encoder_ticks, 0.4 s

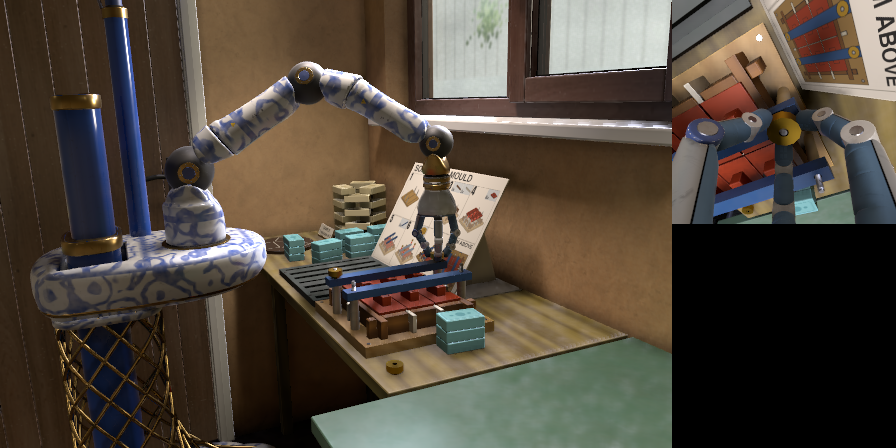R joints 10 51 -27 76 25 58 15, 568 -246 108, 1 0 -100, 55 -83 0, 26, tips 0 -21 147, 17 11 147, -19 10 146. Torso joints 541. Base. Camera -92 -1375 468, 34 92 -21, 93 -35 -4
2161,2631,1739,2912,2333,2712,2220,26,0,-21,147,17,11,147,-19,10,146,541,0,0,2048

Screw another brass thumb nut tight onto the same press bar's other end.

2088,2670,1608,2912,2453,2745,2715,11,0,-10,142,6,4,141,-7,4,140,542,0,0,2048
